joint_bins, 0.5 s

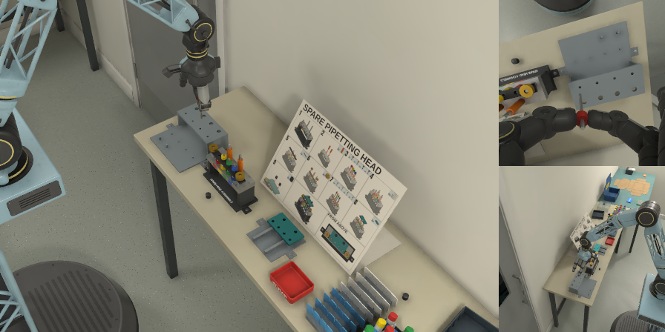R joints 11 24 9 114 -4 42 -73, 644 -38 213, 1 1 -100, 30 95 2, 9, tips 0 -17 157, 30 103 173, 0 15 159, -30 98 175. Torso joints 519. Base. Camera -86 -1351 1509, 39 57 -72, 82 -57 0

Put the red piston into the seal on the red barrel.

139 126 111 131 142 124 161 0 128 128 128 128 128 128 128 128 128 128 128 128 128 128 128 128
